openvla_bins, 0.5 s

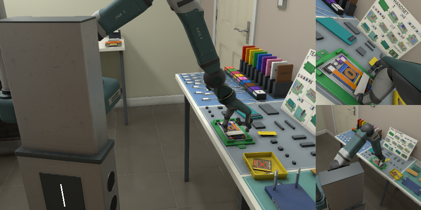R 296 91 1159, -5 92 38, 99 1 10, 45, tips 15 6 123, 15 88 123, 6 44 73. Base. Camera 573, -3 -92 -38

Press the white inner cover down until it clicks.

127 125 127 128 128 127 118 128 130 126 128 124 123 128 128 129 128 128 128
